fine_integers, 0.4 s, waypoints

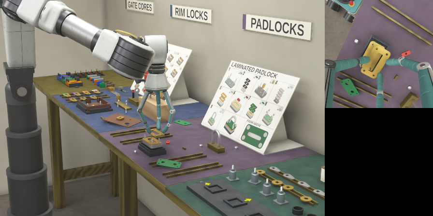R 442 -161 78, 0 0 -100, 99 11 0, 38, tips 0 -29 199, 18 14 199, -19 14 198. Base. Camera -129 -1791 628, 33 91 -26, 94 -34 -1
44227,-16139,7835,20934,23417,-69,3773,0,-2915,19906,1806,1429,19850,-1873,1437,19826,0,0,0

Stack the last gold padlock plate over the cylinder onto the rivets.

43188,-16310,7650,20992,23488,-127,2274,0,-2183,19831,1595,904,19748,-1659,923,19725,4,-6,0
